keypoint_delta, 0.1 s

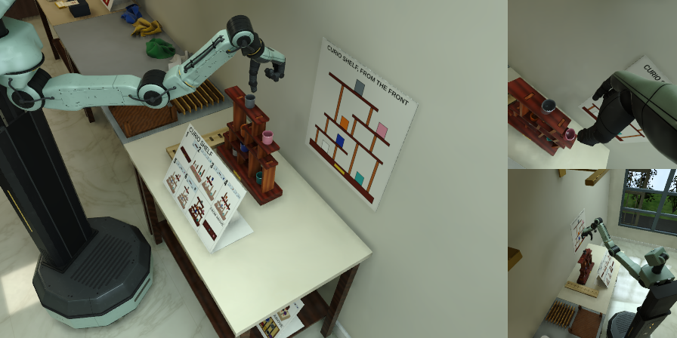R 68 806 1192, 1 100 -1, 77 -1 64, 53, tips 19 7 149, 19 105 150, 8 52 89, -13 49 80. Base. Camera 2111, 3 72 70, 100 -4 0

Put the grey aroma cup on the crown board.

done
